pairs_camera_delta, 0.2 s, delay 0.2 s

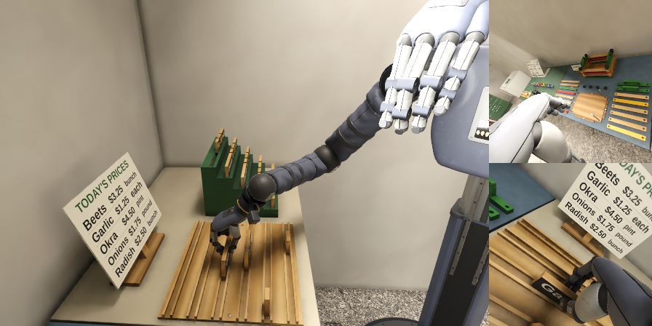R -53 247 861, 3 91 41, -100 0 8, 8, tips 15 34 124, 23 58 125, 7 57 126, -10 40 65, -21 39 59. L 205 -66 366, 3 91 41, 72 -31 62, 96, tips 15 12 123, 21 -106 124, 4 -106 125, -13 -107 122, -28 -104 102. Base. Camera 633, -3 -91 -41

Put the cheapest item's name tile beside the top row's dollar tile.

R: position x=-5 y=-80 z=-24 rotation rx=+0.1 ry=+0.1 rz=+0.1 grip=-8 thumb thumb_x=+1 thumb_y=+14 thumb_z=-4 index index_x=-1 index_y=-7 index_z=-2 middle middle_x=-1 middle_y=-8 middle_z=-3 ring ring_x=+0 ring_y=+0 ring_z=-4 little little_x=+1 little_y=+1 little_z=-4 | L: position x=+0 y=+0 z=+0
